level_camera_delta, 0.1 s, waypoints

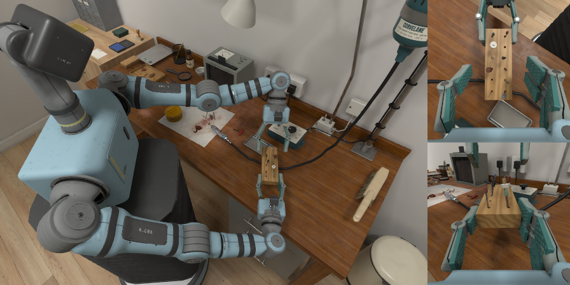R 165 754 443, 13 7 99, 99 0 -13, 58. L 176 679 534, -7 84 -53, -99 0 13, 82. Camera 846, -4 77 64, 100 5 0

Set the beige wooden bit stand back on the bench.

R499499500500500499490 L500502499500500500499
